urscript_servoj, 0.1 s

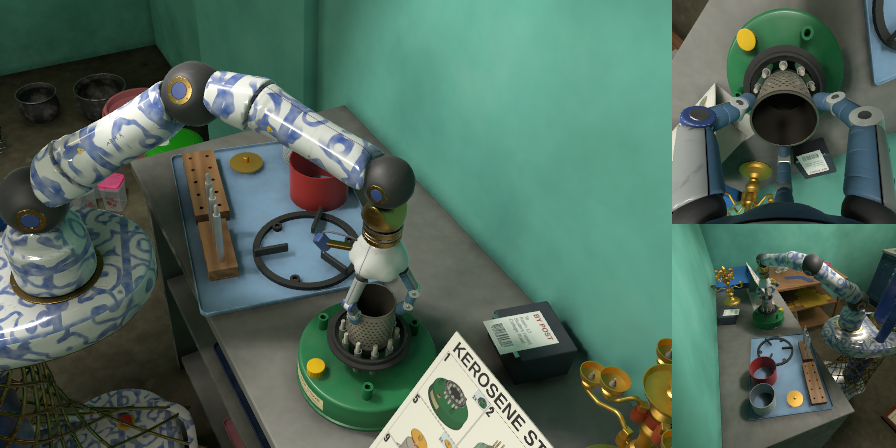R joints 3 51 -48 65 36 79 -80, 570 -261 195, -1 0 -100, 84 55 -1, 71, tips 0 -43 147, 38 22 147, -37 22 146. Torso joints 572. Base. Camera 284 -960 1052, 22 70 -68, 96 -26 4
servoj([0.0535, 0.8918, -0.8353, 1.1342, 0.6215, 1.3707, -1.3901])
rq_move(128)
set_thumb([0.000, -0.043, 0.147])
set_index([0.038, 0.022, 0.147])
set_middle([-0.037, 0.022, 0.146])
set_torso([0.572])
set_base([0.000, 0.000, 0.0000])

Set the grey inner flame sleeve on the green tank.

servoj([0.0520, 0.8936, -0.8327, 1.1438, 0.6226, 1.3606, -1.3923])
rq_move(154)
set_thumb([0.000, -0.038, 0.146])
set_index([0.030, 0.018, 0.145])
set_middle([-0.030, 0.018, 0.145])
